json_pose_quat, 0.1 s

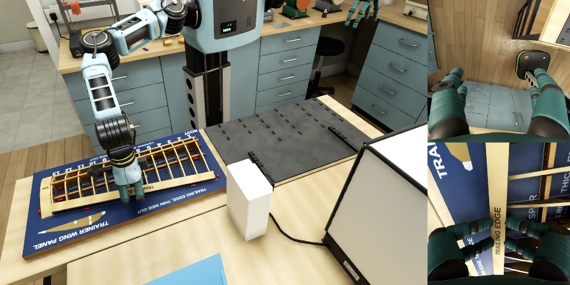R 421 -574 887, -1 0 -100, -95 32 1, 14, tips 19 -15 108, 19 16 109, -19 15 109, -19 -15 108. L 303 505 1111, 0 0 -100, 0 -100 0, 112, tips 19 66 131, 19 -66 131, -19 -66 131, -19 66 131. Base. Camera 946 -637 1482, -64 40 -66, 55 83 -3
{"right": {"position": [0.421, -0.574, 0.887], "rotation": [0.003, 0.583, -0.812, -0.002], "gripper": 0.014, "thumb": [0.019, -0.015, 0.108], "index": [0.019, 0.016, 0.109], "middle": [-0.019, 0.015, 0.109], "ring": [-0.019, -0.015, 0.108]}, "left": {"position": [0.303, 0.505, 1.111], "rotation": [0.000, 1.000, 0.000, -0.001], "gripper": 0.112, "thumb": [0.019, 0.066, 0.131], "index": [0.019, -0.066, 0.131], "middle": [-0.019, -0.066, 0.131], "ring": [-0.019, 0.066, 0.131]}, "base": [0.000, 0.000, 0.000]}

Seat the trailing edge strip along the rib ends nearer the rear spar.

{"right": {"position": [0.421, -0.574, 0.884], "rotation": [-0.004, 0.580, -0.815, -0.007], "gripper": 0.000, "thumb": [0.019, -0.012, 0.106], "index": [0.019, 0.013, 0.108], "middle": [-0.019, 0.012, 0.107], "ring": [-0.019, -0.010, 0.105]}}
